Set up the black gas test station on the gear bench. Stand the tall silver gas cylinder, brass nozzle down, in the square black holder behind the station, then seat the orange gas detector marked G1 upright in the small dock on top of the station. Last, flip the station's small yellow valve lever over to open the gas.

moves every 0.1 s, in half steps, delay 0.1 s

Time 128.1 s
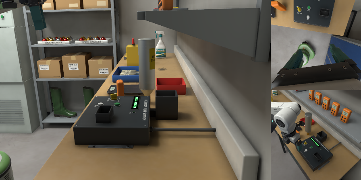C517 R419511472510599503526500404094e391474547

hold
R502500500
R512506501498498496500
R530514504495494492500
R551522509495490486500e493510511
R571530515493486480500e489514515
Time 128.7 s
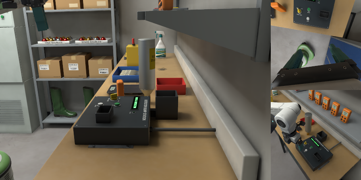C517 R422512473513599502528498404094e391475547

R588536524492484474500e487522519
R605542535492484470500e485528521
R618546550494484464500e480530525
R627548568497482460500e478534528
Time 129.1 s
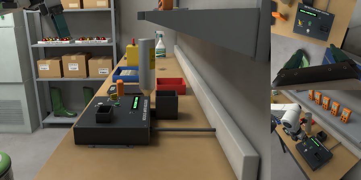C517 R441520478529596499538488408094e388479551

R630548584501484456500e476538528
R627550598505486454500e474544528
R618548610511490453500e468544530
R604548619515494455500e470544526
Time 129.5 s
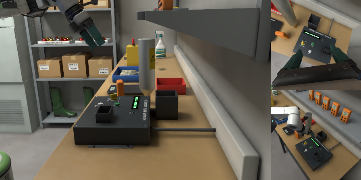C517 R468531494557582504542475413094e384488557

R588546622519498459500e466544526
R572546619524502462500
R555544611528506466500e467544522
R541544600528508470500e469536518
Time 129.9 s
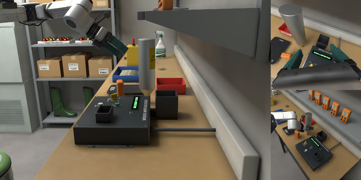C517 R488541520578561515536476410094e377497562

R526542588526510476500e469534516
R515542575525512482500e471532514
R508538560525512484500e477530510
R503536544521512489500e480526507
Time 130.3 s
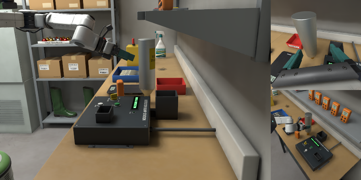C517 R494550539589542519526488404094e371504565

R498528534516510493500
R498520524510506497500
R499512512506502498500
hold
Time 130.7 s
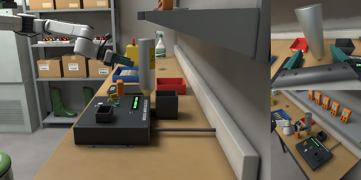C517 R495557547592535517519499402094e367509567

hold
R500498500500500500500
hold
R502500502
R516506503
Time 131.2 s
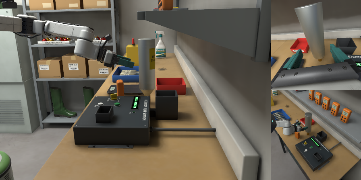C517 R495557547592534517518500402094e367510567

R534512504
R557520506
R569524511500498500500
R571526511
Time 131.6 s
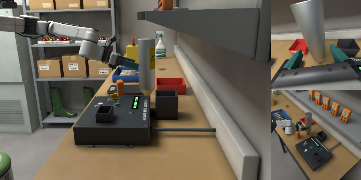C517 R502560548592534517518500402094e373510563

R563524512
R549518511
R537512508
R520506505
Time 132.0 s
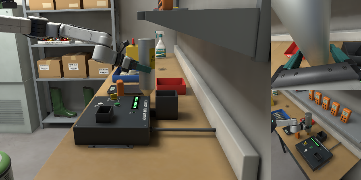C517 R515565551592534518519500402094e385512555

hold
hold
R498498500500500500460
R500498500500500500460
R500498500500500500460
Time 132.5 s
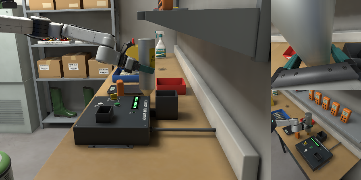C517 R518566551592534518519500402094e388512553

R500500498
R500500500500500500460
R500500500500500500490
R500500500500500500490
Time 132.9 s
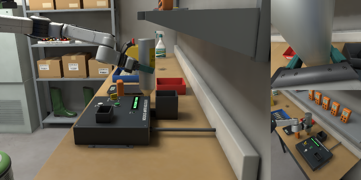C517 R518566551592534518519500402083e388512553

R498500500500500500490
hold
hold
R500500500
hold
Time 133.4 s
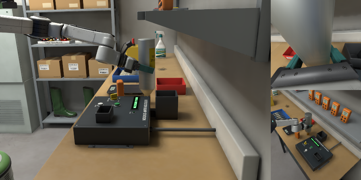C517 R518566551592534518519500402082e388512553

hold
R494484500500500496500
R488464499499500492500
R481438489499500484500
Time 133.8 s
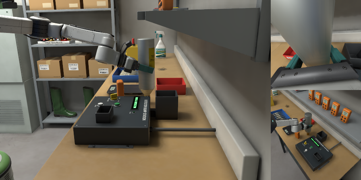C517 R517564551593533518519499402082e387512554

R472424476500502476500
R469420458500504468500
R470420446500506464500
R473426430498506464500
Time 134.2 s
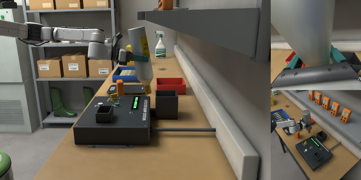C517 R512549545598515516517496402082e377519559

R479434419500506466500e477590480
R494456406500506474500e502580464
R509476399501506482500
R518490403501506488500
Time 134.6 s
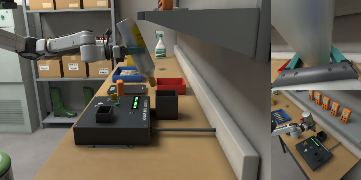C517 R509537527599494512511492401082e372537556

R519500417502506494500
R514502439502504496500
R509500459502502498500
R505500478
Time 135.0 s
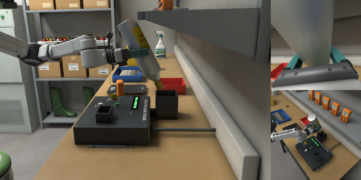C517 R512538511599489508508493401082e379543547

hold
hold
hold
hold
R512506499500502502500
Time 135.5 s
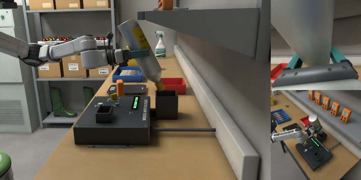C517 R513538509599489508507493400082e380544546

R526518498500502506500
R542528497501500512500
R550534497501500518500
R552530497502500524500
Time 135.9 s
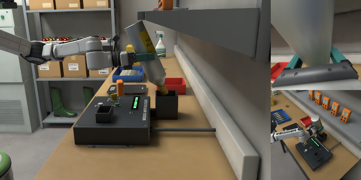C517 R519543508600495507507494400082e385541544

R552522497502500530500
R550512495502500534500
R546506497502500534500
R540506499502500530500
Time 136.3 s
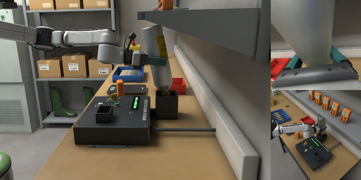C517 R531548507598518507508497400082e397524541

R532508500502500526500e542446461
R520520499501500516500e524488470
R510534499501500508500e513516479
R502540500e505526488
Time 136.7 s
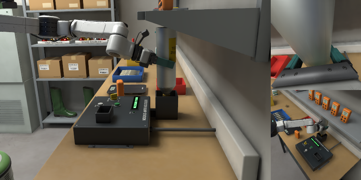C517 R537552507594533508508500400082e406511533

R500532500
R498526498
R498522498
R498520500
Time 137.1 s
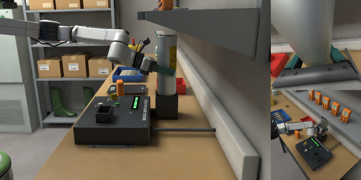C517 R537559507594534508508500400082e406516531

R498520500
R498518500
R498516500
R498510500
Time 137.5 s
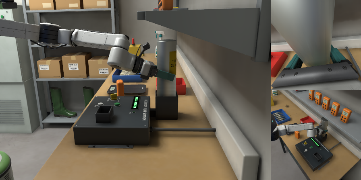C517 R537564507594534508508500400082e406519530

R500502500
hold
hold
R498504500500500500512
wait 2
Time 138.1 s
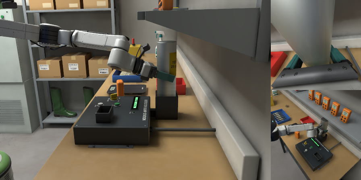C517 R537565507594534508508500400082e406520529

hold
R500498502
hold
R500498500
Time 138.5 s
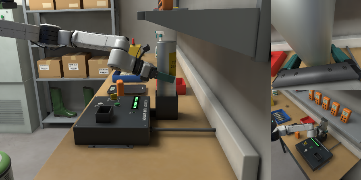C517 R537565507594534508508500400094e406520529

hold
hold
R482498499
R462494497
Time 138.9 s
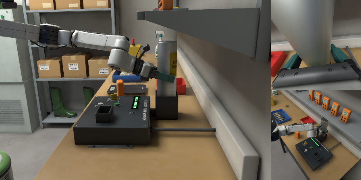C517 R537565507594534508508500400094e406520529

R438490496
R420488495
R404488502500498502500
R399492517498498504500
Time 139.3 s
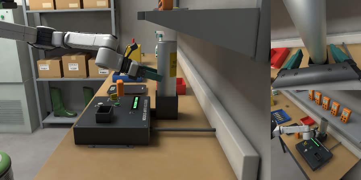C517 R522563506594534508508500400094e398523540

R411502546499500508500
R427512575499500512500
R440518592499498516500
R444520598499498516500
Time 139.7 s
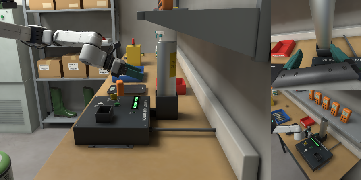C517 R504564518591540508509500400094e383522555

R447520600499498516500
R449520600497498516500e450450537
R448518598497498516500e456446531
R448518598499498516500e462444525
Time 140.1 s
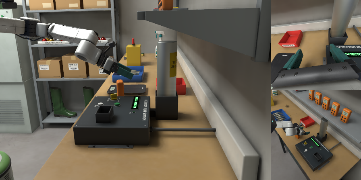C517 R493568539586550509511500401094e371513564

R452518589499498516500
R459516577499498514500
R470510558499498510500
R479506540498498506500
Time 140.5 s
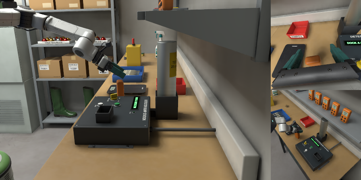C517 R483572557580559510513500401094e365500568

R487504521
hold
hold
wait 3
R500500498
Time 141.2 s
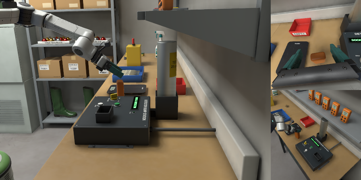C517 R481573561579561510513500401094e364496568

hold
hold
hold
R496514498
R492532499
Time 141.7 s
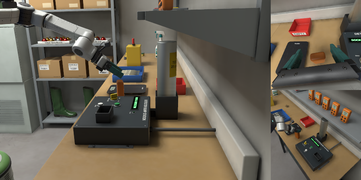C517 R481573561579561510513500401094e364496568

R488552499
R488562499500500500494
R500564500
R514554501500500500460e517546489
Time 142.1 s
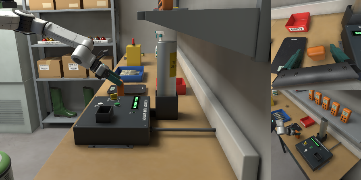C517 R479585561579561510513500401094e363505569

R522538503500500500460
R522524503500500500460
R514510501502500500460
R504504500500500500460
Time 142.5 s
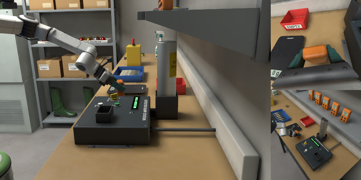C517 R484592561579561510513500401068e368511566

R500502500500500500490
R500502500500500502490
R500502500500500500490
hold
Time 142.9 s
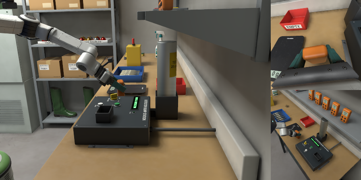C517 R484592561579561510513500401068e369511566

R498502500
hold
hold
R498484500
R498464498
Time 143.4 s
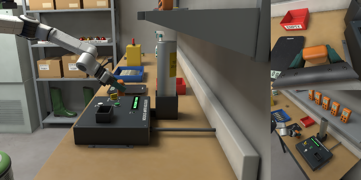C517 R484592561579561510513500401068e368512566

R499436490
R499420480500502502500
R498406466500504500500e492432507
R497404454500506500500e486438505
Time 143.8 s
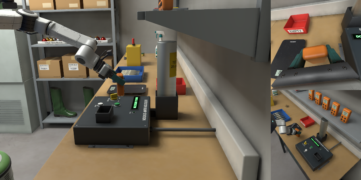C517 R484581559579561510513500401068e367502567

R494414436500506500500e488450503
R495430418500506500500
R493456402500506500500
R493474394500506500500
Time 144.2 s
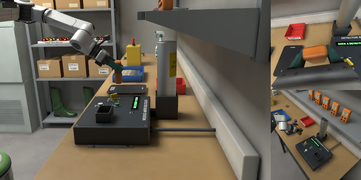C517 R482563546579561507508500400068e366491567

R493486390500506500500
R493492390500506500500
R493494390500506500500
R493494390500506500500
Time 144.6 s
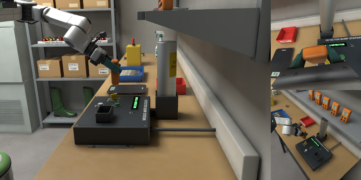C517 R481559523579561503504500400068e371493565

R491494388500506500500
R491494388500506500500
R491494390500506498500
R493496390
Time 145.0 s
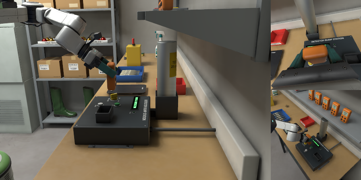C517 R479558499579561500500500400068e381496559

R493496390498504500500
R491502390500506500500
R491510402500506500500
R492518416500504500500e545534449
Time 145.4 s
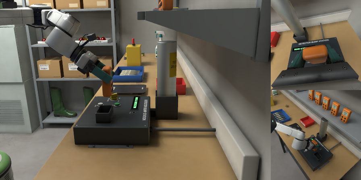C517 R477558475579561497496500400068e394499548

R496518438500504500500e528544466
R497514458e515548477
R499506480e505534488
hold
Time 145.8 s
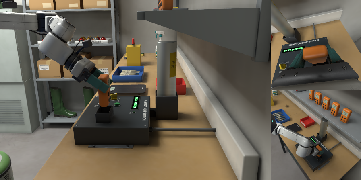C517 R476562461579561495493500400068e401508540

hold
hold
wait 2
R498498502
hold
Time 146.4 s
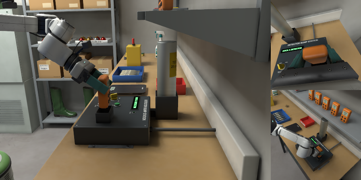C517 R476562460579561495493500400068e401509540

hold
hold
R498512502
R498524502
R498528500500500498500
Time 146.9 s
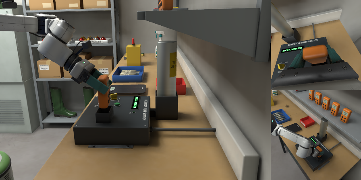C517 R476563461579561495493500400068e401510540

R498528498
R498528498
R500526500
R500526502
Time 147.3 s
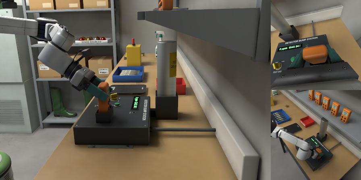C517 R476569460580560495493500400068e401514540

R498524500
R498514500
hold
hold
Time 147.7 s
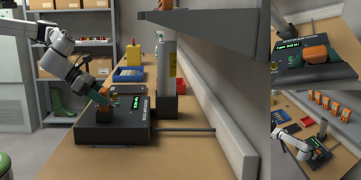C517 R476574461580560495493500400068e400517539

R500504500500500502518
hold
hold
R498504500
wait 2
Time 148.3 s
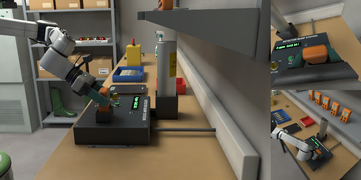C517 R476574461579561495493500400068e400517539

hold
hold
hold
hold
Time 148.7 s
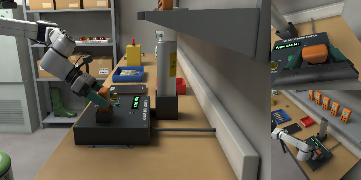C517 R476574461579561495493500400086e400517539

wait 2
R500482500
R500460500
R500432500
R500416504500498500460
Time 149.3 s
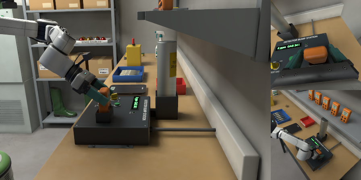C517 R476570461579561495493500400086e400515540

R508414528500490500460
R518430555500482500460
R526470582500474502500
R529510602500466502460
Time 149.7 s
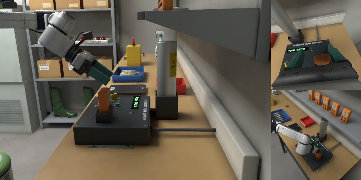C517 R478553466579561500500500400077e400504542

R523534609500464502464
R513544609500464502500
R499554606500466502500
R485560599500468502500
